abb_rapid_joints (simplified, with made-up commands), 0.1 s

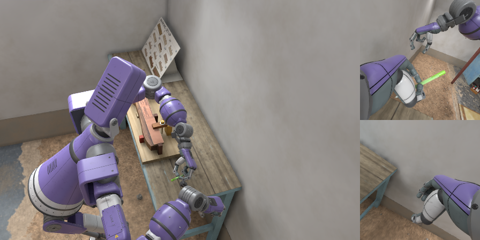R joints 124 94 -80 124 77 -68 33, 452 -371 972, 1 0 -100, 100 -1 1, 44, tips 15 17 124, 24 76 125, 6 76 125, -10 40 66. L joints 126 20 -101 100 134 -29 12, 385 -178 962, -64 -42 -64, -54 84 -1, 0, tips 17 -36 107, 19 -54 108, 7 -45 63, -10 -44 56. Torso joints 346. Base. Camera 71 -862 2107, 27 64 -72, 94 -32 7
T_ROB_R: MoveAbsJ [123.8,93.8,-79.9,124.1,76.9,-67.9,33.4], v10, fine, tool0;
T_ROB_R: g_MoveTo 44.1;
T_ROB_R: Set_thumb [14.7,17.0,124.2];
T_ROB_R: Set_index [23.6,76.2,125.2];
T_ROB_R: Set_middle [6.1,75.9,125.3];
T_ROB_R: Set_ring [-9.9,40.5,65.6];
T_ROB_L: MoveAbsJ [126.1,19.7,-101.0,100.3,134.3,-29.2,12.4], v10, fine, tool0;
T_ROB_L: g_MoveTo 0.0;
T_ROB_L: Set_thumb [17.3,-36.3,106.8];
T_ROB_L: Set_index [18.9,-53.6,107.7];
T_ROB_L: Set_middle [6.5,-44.6,63.2];
T_ROB_L: Set_ring [-10.0,-43.5,55.9];
Set_torso [345.7];
Set_base [0.0,0.0,0.0];

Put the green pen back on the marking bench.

T_ROB_R: g_MoveTo 44.2;
T_ROB_R: Set_thumb [14.8,16.7,124.3];
T_ROB_R: Set_index [23.6,76.3,125.2];
T_ROB_R: Set_middle [6.1,76.0,125.3];
T_ROB_R: Set_ring [-9.9,40.5,65.1];
T_ROB_L: MoveAbsJ [133.8,19.9,-110.5,99.8,131.4,-24.7,18.7], v400, fine, tool0;
T_ROB_L: Set_thumb [19.2,-55.3,93.9];
T_ROB_L: Set_index [23.1,-36.5,94.7];
T_ROB_L: Set_middle [6.5,-44.7,63.6];
T_ROB_L: Set_ring [-9.9,-43.3,56.5];
Set_base [-0.1,0.2,0.0];
